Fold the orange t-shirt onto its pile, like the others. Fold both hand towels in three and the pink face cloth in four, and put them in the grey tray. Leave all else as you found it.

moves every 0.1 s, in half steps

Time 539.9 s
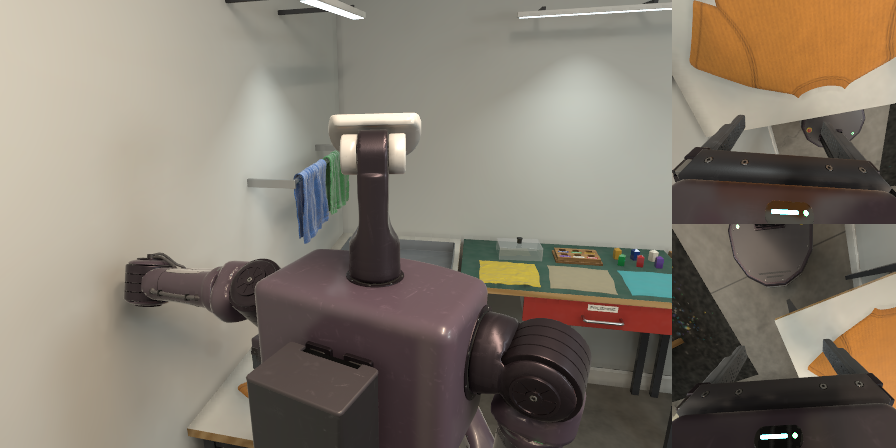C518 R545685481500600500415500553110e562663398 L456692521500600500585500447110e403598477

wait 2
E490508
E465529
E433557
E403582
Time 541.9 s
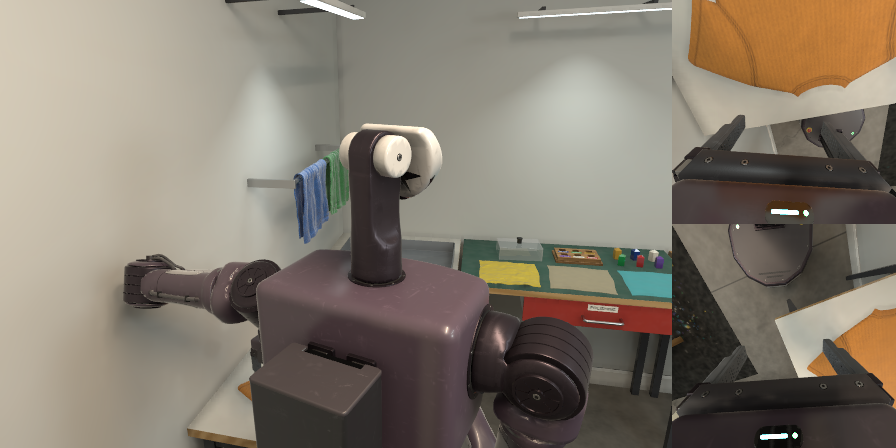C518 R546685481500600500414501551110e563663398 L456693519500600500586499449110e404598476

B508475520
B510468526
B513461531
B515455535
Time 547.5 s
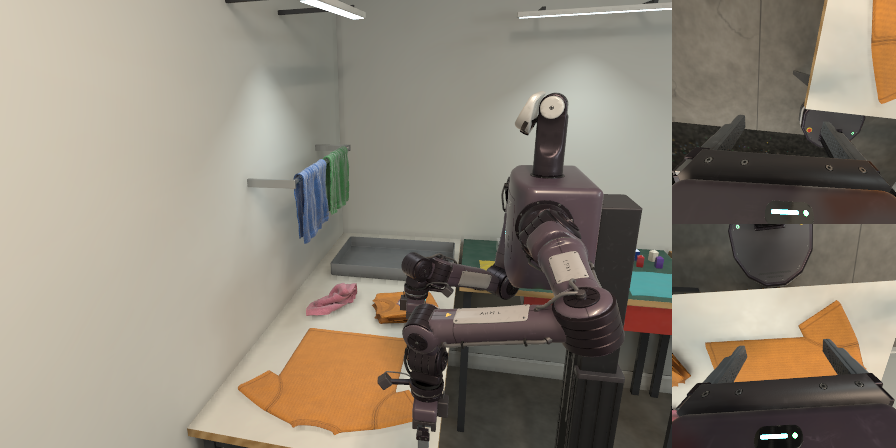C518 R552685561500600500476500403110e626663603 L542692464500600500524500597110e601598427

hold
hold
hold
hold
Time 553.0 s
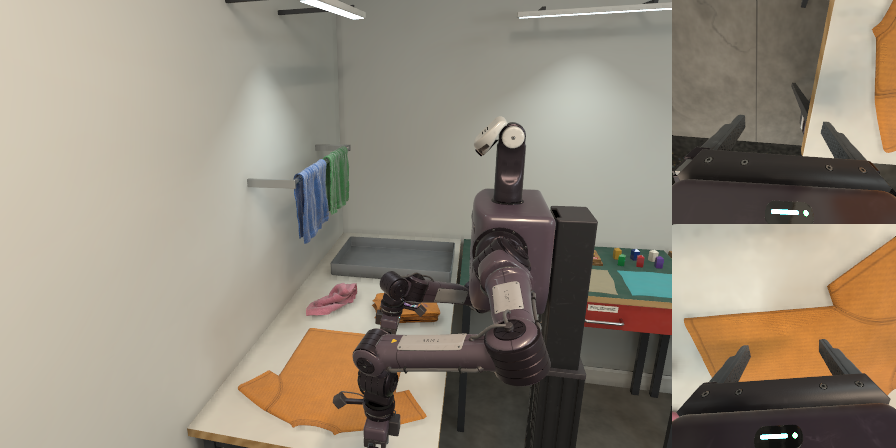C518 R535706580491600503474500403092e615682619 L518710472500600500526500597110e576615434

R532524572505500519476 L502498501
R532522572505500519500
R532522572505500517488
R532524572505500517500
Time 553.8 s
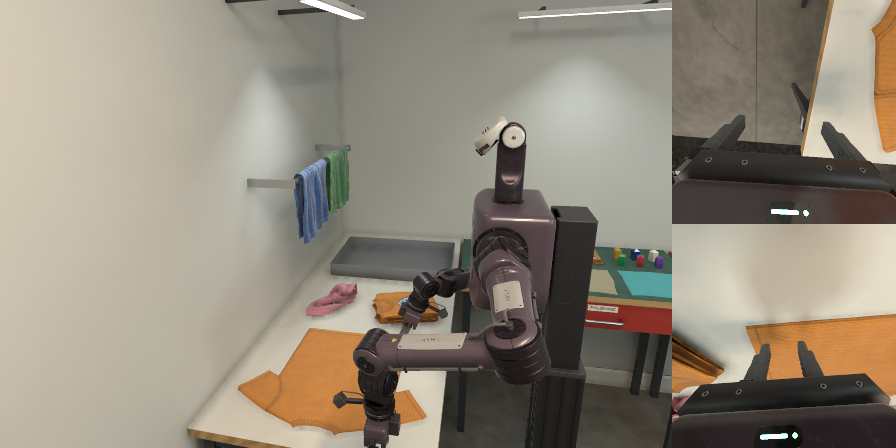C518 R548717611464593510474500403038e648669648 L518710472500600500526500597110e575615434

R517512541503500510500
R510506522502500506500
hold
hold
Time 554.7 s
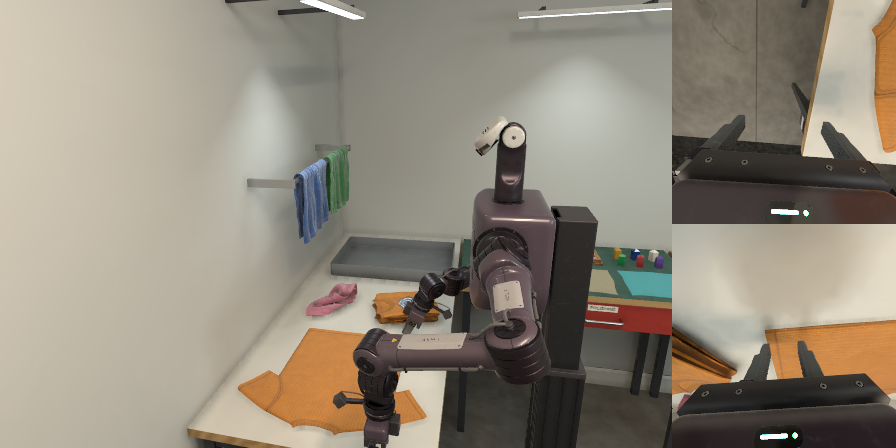C518 R550718617459591511474500403038e653664652 L518710472500600500526500597110e575615434

hold
hold
hold
L493498519502500508494
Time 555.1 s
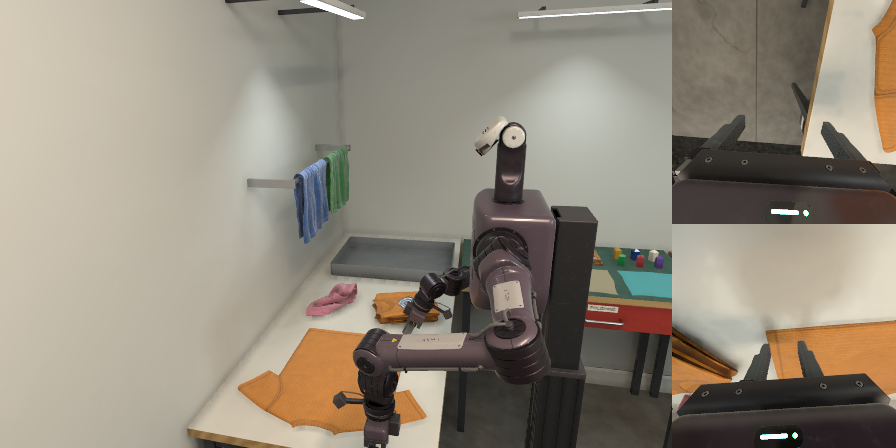C518 R551719617459591511474500403038e654664652 L518710472500600500526500597110e575615434

L483498536504500515483
L482498555506500521500
L484498571508500529471e519524501
L490500577509500533500e533536499
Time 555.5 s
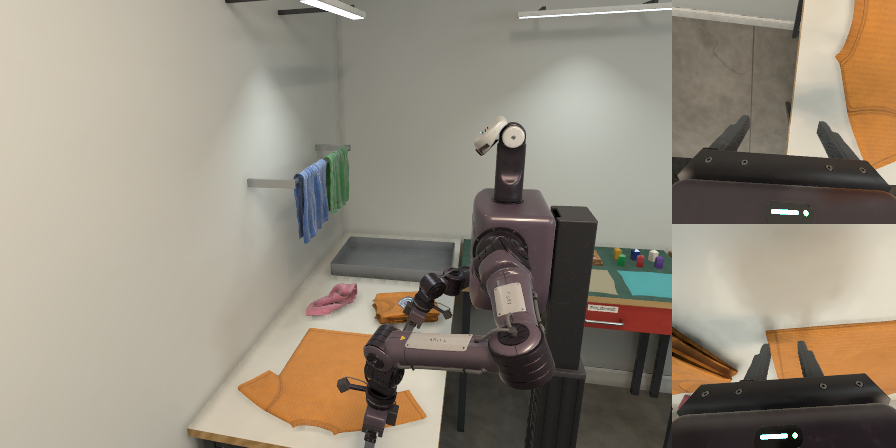C518 R551719617459591511474500403038e654664652 L514710485481598505526500597090e578618434

L500500577509500533472e537534500
L511500578508500531500e535528501
L517498578508500529493
L520500565
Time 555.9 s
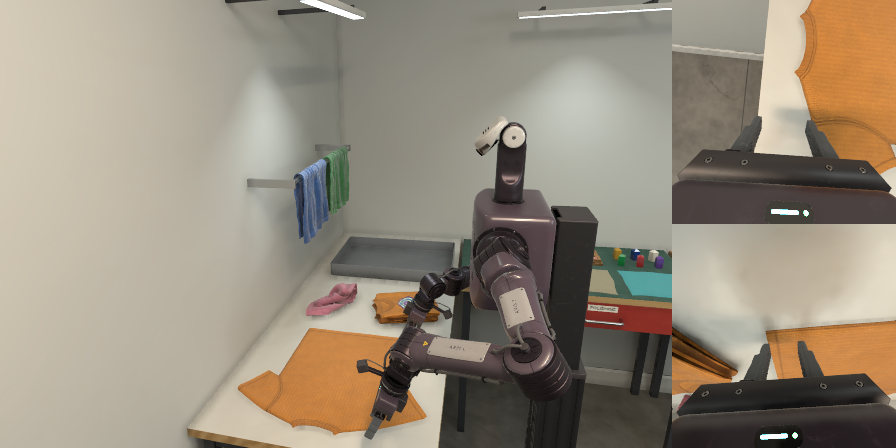C518 R551718617459591511474500403038e653664652 L516710502461591510526500597063e585624434

L524504550500500500500
L523504539498500494500e466524513
L530506542498500492494e504576522
L550512553497500490500e509598533
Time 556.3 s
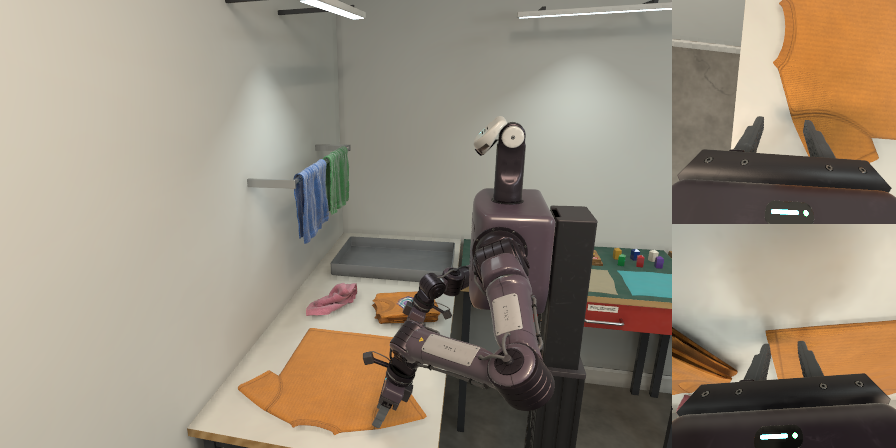C518 R551719617459591511474500403038e653664652 L522712512465593509525500597057e579631436

L562514560497500490494e505598542
L566514561497500490500e504592545
L569516556498500492496e505580548
L572518551498500492500e491560544
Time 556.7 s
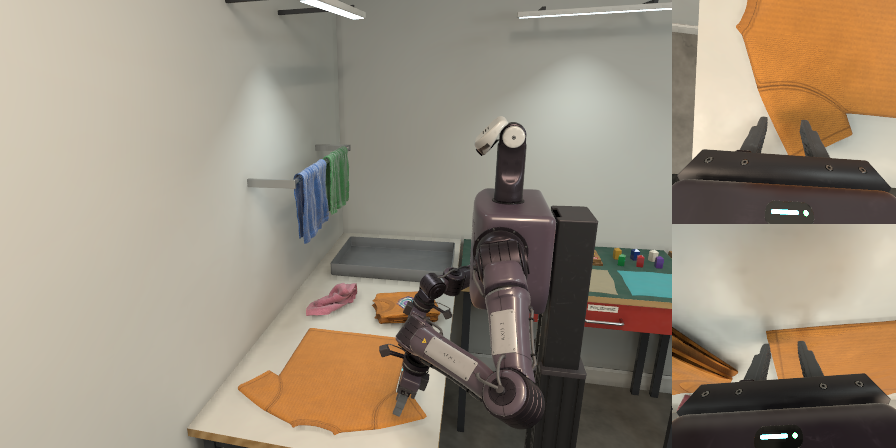C518 R551719617459591511474500403038e653664652 L537716525471595507525500597047e581650446

L568516546498500492497e475542538
L553512533498500494500e473530532
L535510522499500496500e486522525
L519506509e495512512
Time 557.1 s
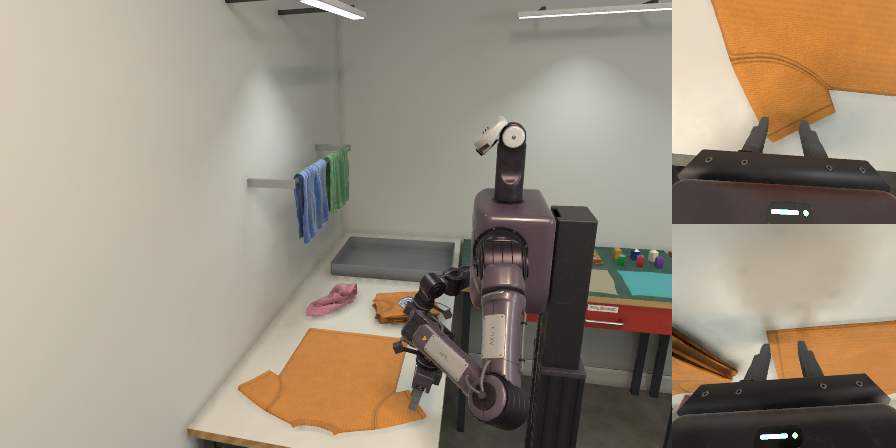C518 R551719617459591511474500403038e653664652 L546718532474596506525500597044e576658453

Le499504504
hold
hold
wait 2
L503498497
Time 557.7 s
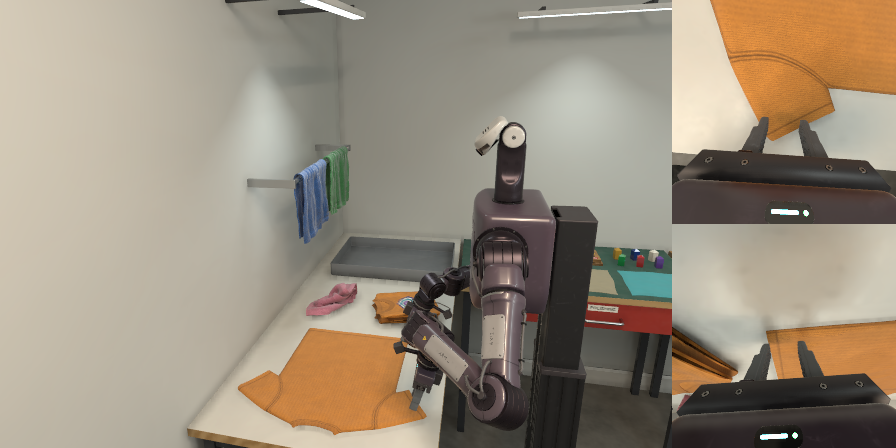C518 R551719617459591511474500403038e653664652 L547718531474596506525500597044e576658454

hold
L502500499
hold
hold
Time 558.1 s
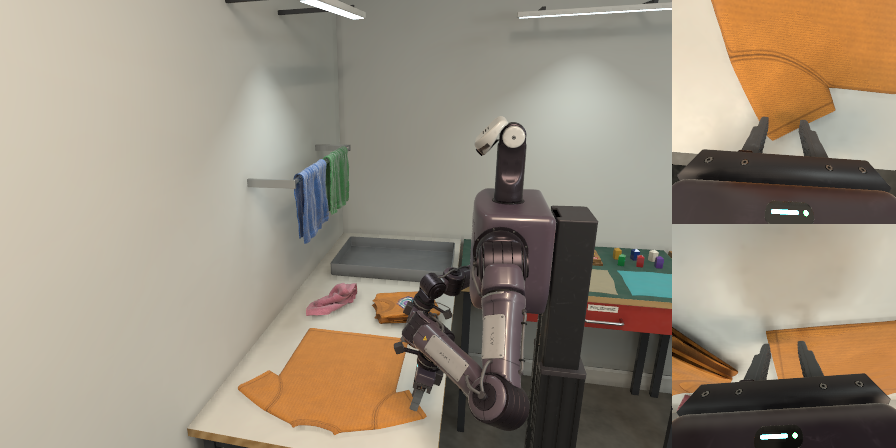C518 R551719617459591511474500403038e653664652 L547718531474596506525500597044e576658453

R491514498 L499518498501500498500
R482528496501500502500 L497534495
R489520497 L496524493500502500500
R498506499
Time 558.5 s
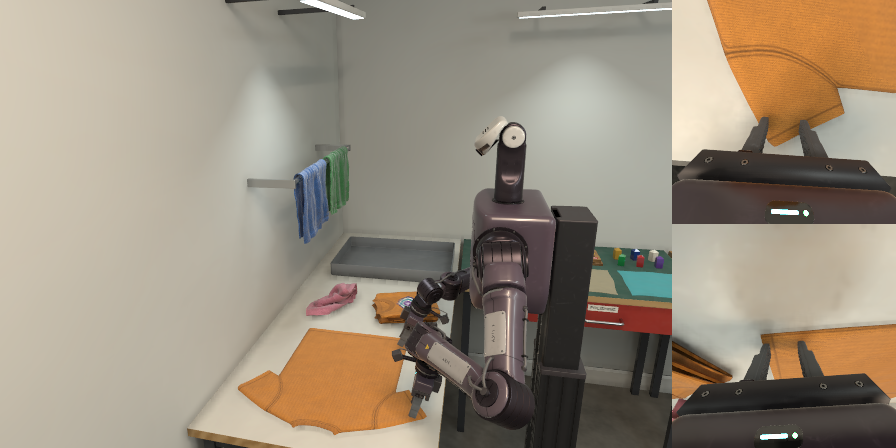C518 R548723617459590511474500403038e650665653 L546723530476597507526500597044e577653449

hold
hold
hold
L500500500
hold
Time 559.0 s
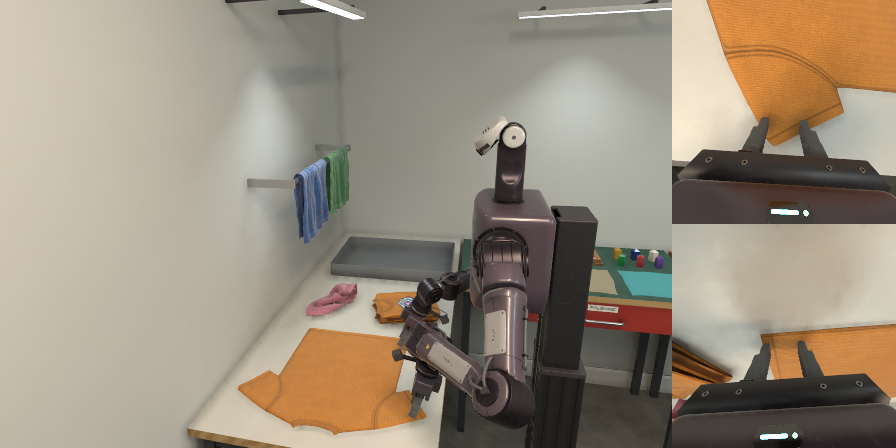C518 R548723617459590511474500403038e650665653 L546723530476597507526500597044e577652449

R499498498
hold
R502498499
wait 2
R502500499 L502500499
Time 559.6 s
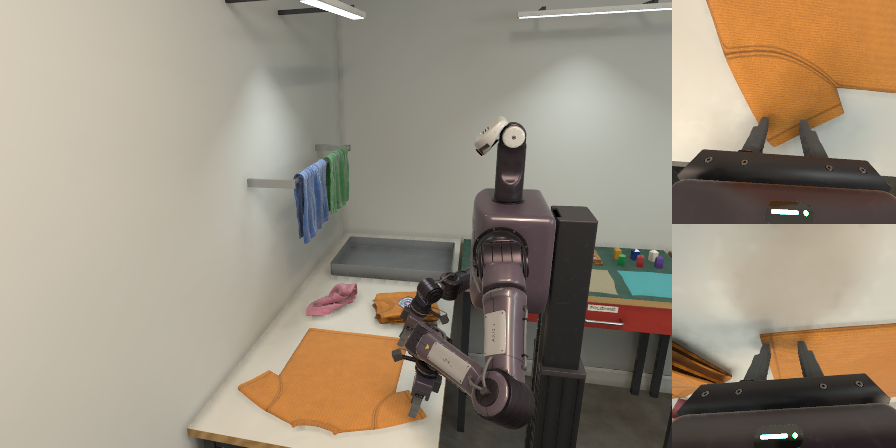C518 R548722616459590511474500403038e650665653 L546723530476597507526500597044e577652449

R502504499 L502502499
L502504499
R502504501
R502504501 L502502499
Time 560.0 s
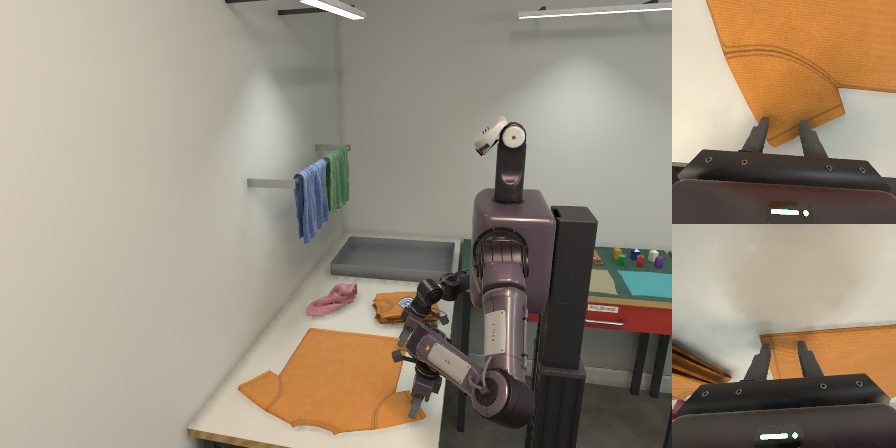C518 R548723616459590511474500403038e650665653 L546724530476597507526500597044e576652448

R502502499
R502502499
L502502499
R502502499
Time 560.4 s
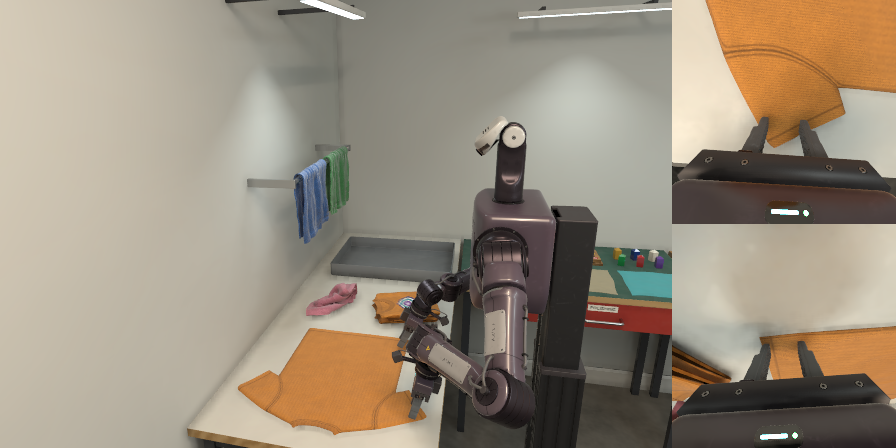C518 R548724616459590511474500403038e650665653 L546724530476597507526500597044e576652448

hold
hold
R502502499
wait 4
R502504499 L502502499
hold
R502502499500500500493 L502502499500500500493
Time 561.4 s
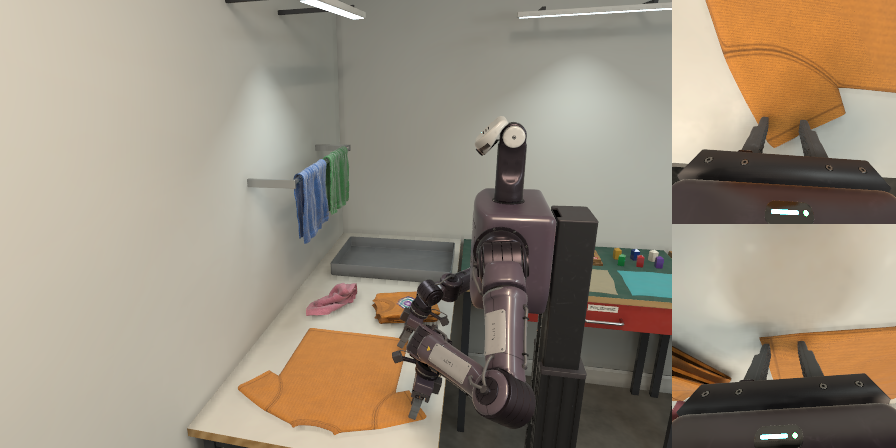C518 R548724616458590511474500403038e650665653 L546724530475597507526499597044e576651448

R501504496
R500504494500500500490 L502502499500500500490
R500502494499500498490
R500502494499500498490
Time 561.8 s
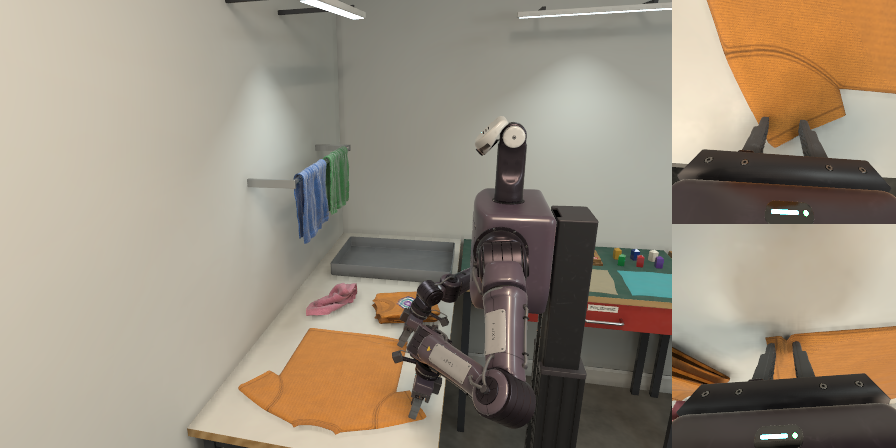C518 R548724616459590511474500403024e648665654 L546724530475597507526499597036e576651448

R500504494 L502504499498500501490
R500504494500500500494 L502502499498500501490
R500502492 L501502498499500498490
R500502494500500500495 L499504498500500500490
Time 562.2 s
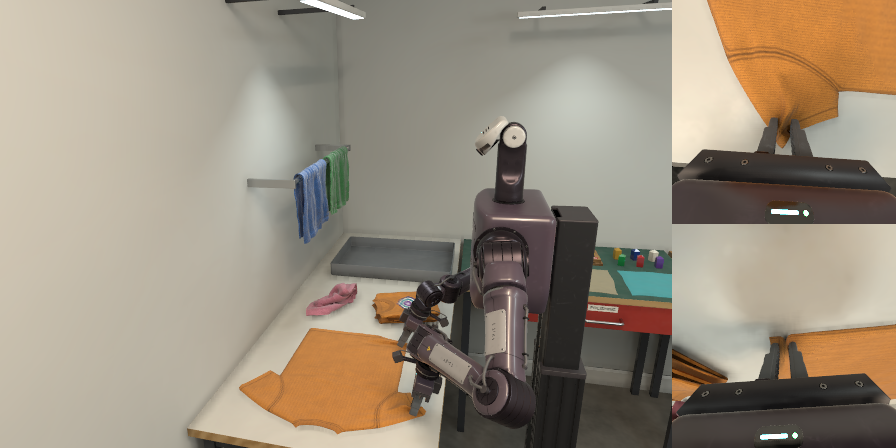C518 R547724614459590511474500403013e646666655 L546724530476597507526499597016e576652448

R500504492 L500502500498500501492
R500504494 L502502499498500501493
R500504494 L500504500500500500500
R500504494 L501502498500500500495
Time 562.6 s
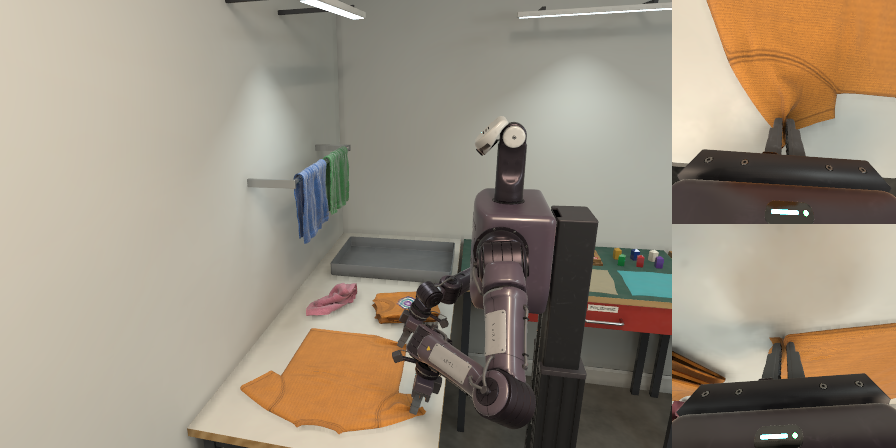C518 R547724613459590511474500403007e645666656 L546724531476597507526500597005e577652448

hold
hold
hold
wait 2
Re499498502
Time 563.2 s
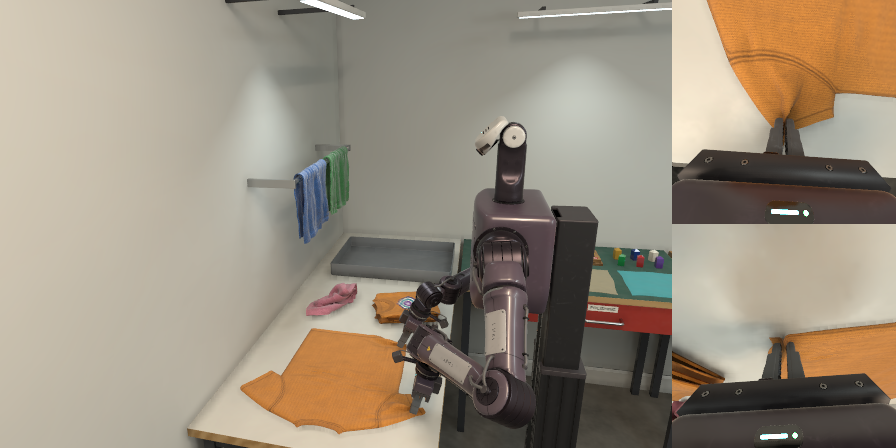C518 R547724613459590511474500403007e644666656 L546724530475597507526499597003e577651448

Re492492515
Re484488525
Re482488526
Re480488524
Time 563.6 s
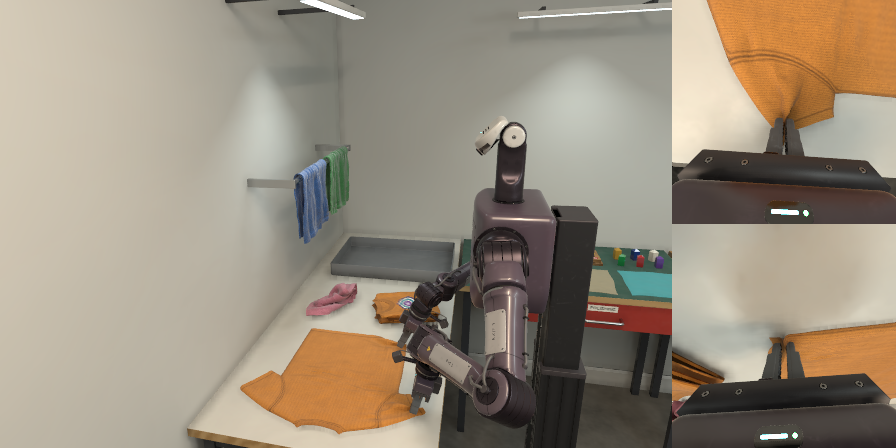C518 R547724613459590512474500403007e641663661 L546724530475597507526499597003e577651448

Re477488523
Re477490523
Re475490521
Re472488520
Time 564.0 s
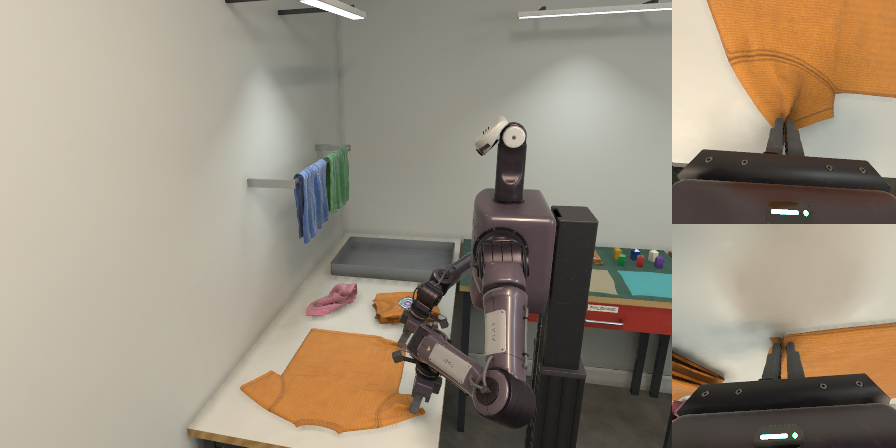C518 R547724613459590512474500403007e635660666 L546724530475597507526499597003e577652448

Re470488520
Re466488520
Re466486520
R501504498e463486518
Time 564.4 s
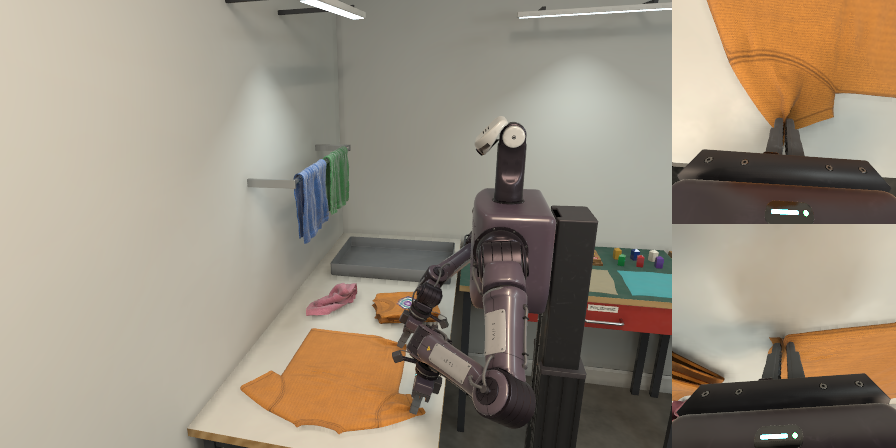C518 R547724613459590512474500403007e628657671 L546724530475597507526500597003e577651448

Re461484517
Re459482517
Re457482518
Re457482516
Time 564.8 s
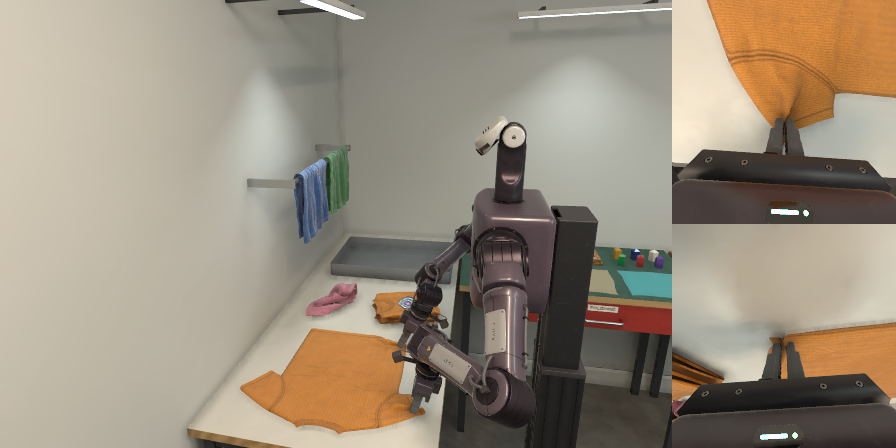C518 R547724613458590512474500403007e619653675 L546724530475597507526500597003e577651448

Re458480513
Re458478511
Re456474512
Re451472511
